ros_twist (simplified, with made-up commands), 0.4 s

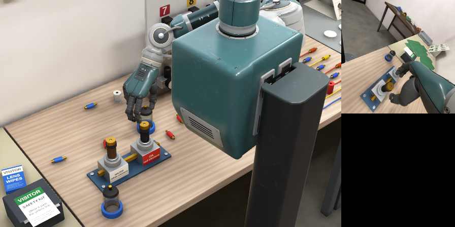R 406 -75 182, -1 0 -100, -18 98 0, 55, tips 15 12 124, 24 82 125, 6 82 125, -10 40 66, -21 39 60. Base. Camera -480 708 1136, 55 -55 -63, -71 -71 1

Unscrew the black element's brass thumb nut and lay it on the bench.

twist: {linear: {x: 0.001, y: 0.000, z: -0.006}, angular: {x: 0.00, y: 0.01, z: -0.03}}
gripper: {position: 0.056}
thumb: {thumb_x: 0.000, thumb_y: 0.000, thumb_z: 0.000}
index: {index_x: 0.000, index_y: 0.000, index_z: 0.000}
middle: {middle_x: 0.000, middle_y: 0.000, middle_z: 0.000}
ring: {ring_x: 0.000, ring_y: 0.000, ring_z: 0.000}
little: {little_x: 0.000, little_y: 0.000, little_z: 0.000}
cmd_vel: {linear: {x: 0.000, y: 0.000}, angular: {z: 0.000}}
